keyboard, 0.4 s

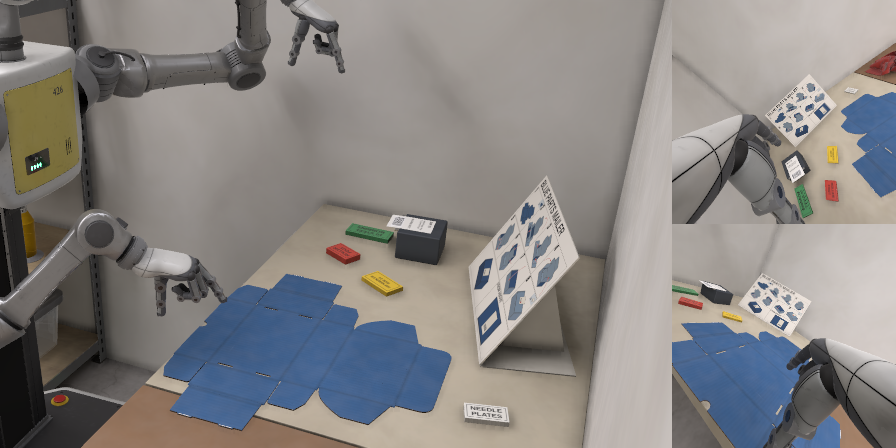R -239 799 1309, 26 96 14, 97 -26 -2, 74, tips 9 -10 133, 17 112 134, 6 47 81, -11 44 71. L -23 432 1766, 0 100 0, -95 0 31, 73, tips 9 10 133, 16 -112 134, 7 -47 80, -11 -44 72. Base. Camera 1696, 2 43 90, 100 -5 0

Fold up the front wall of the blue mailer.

R> d3 f7 w19 e2 l1 x24 thumb 2 14 0 index 0 -16 -2 L> a7 f64 s62 e10 x13 thumb 1 -9 1 index 0 9 1
